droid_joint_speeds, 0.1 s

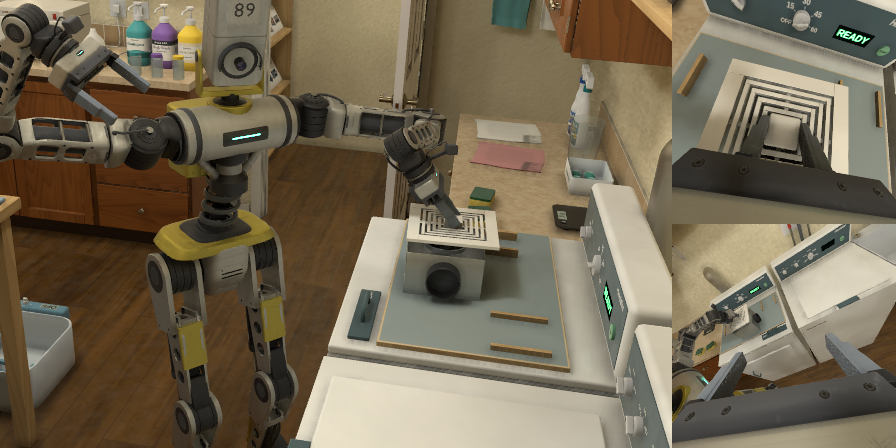R joints 48 101 10 98 -41 92 0, 297 -359 480, 58 59 -56, 58 -78 -23, 110. L joints 78 60 -72 121 -131 107 96, 464 331 162, 45 46 -77, 72 -70 0, 41. Torso joints 468. Base. Camera 1615 -921 896, -71 57 -42, 60 80 5

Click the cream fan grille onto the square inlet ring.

[0.11, -0.09, -0.07, 0.04, -0.07, 0.04, 0.04, 0.00, 0.22, -0.19, -0.29, -0.07, 0.06, 0.01, 0.21, 0.73, 0.013, 0.000, 0.000, 0.00]
